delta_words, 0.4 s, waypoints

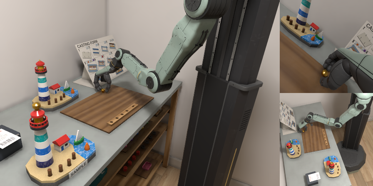R -191 598 1289, 0 100 0, -89 0 45, 34, tips 19 29 149, 31 82 150, 8 82 150, -13 49 80. Base. Camera 634, 3 43 90, 100 -6 0

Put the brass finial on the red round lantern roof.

R down 2 tipaway 0 close 13t500506500i500492500m500492500r500500500 B500500500
